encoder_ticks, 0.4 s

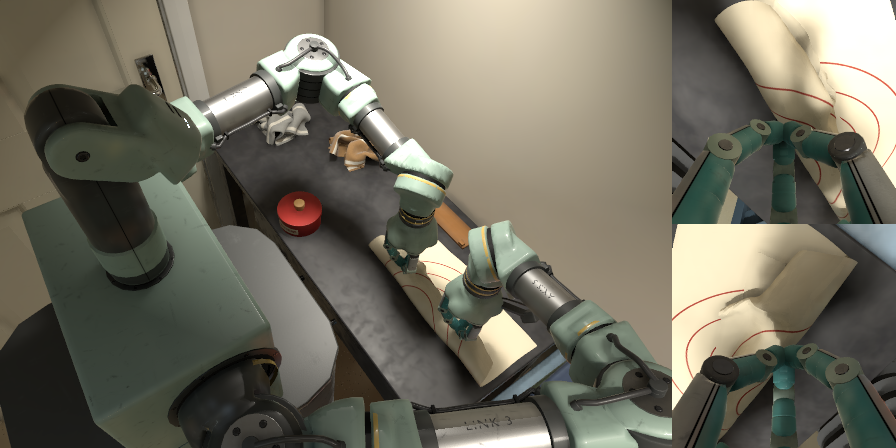R joints 96 33 -111 112 -116 85 52, 451 -143 912, 0 0 -100, -100 -2 0, 0, tips 0 -6 146, 5 3 147, -5 3 146. L joints 91 16 -103 103 -120 92 60, 451 18 912, 1 0 -100, 100 1 1, 0, tips 0 5 146, 5 -3 147, -6 -3 146. Torso joints 390. Base. Camera 36 -342 1732, 34 50 -80, 84 -55 2
3145,2425,781,3317,726,3011,2643,0,0,-6,146,5,3,147,-5,3,146,3081,2226,875,3215,678,3098,2733,0,0,5,146,5,-3,147,-6,-3,146,390,0,0,2048

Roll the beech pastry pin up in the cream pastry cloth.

3119,2437,771,3386,676,3003,2716,26,0,15,132,-22,-12,124,20,-11,125,3053,2227,863,3266,641,3089,2795,26,0,-15,133,-22,12,125,20,12,125,390,0,0,2048
